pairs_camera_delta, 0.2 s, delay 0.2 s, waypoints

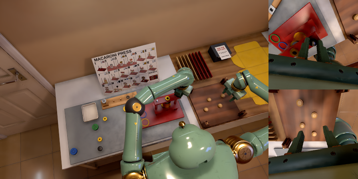R 557 38 1124, 5 43 90, 47 78 -41, 50. L 258 30 1109, 5 44 90, 85 45 -27, 21. Base. Camera 1240, -5 -43 -90

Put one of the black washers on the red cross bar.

R: position x=+0 y=+0 z=+0 rotation rx=-0.3 ry=+0.1 rz=+0.5 | L: position x=+0 y=+2 z=+5 rotation rx=+0.7 ry=+0.1 rz=+0.0 grip=-5 | base forward=+0 left=+0 turn_left=+0.0
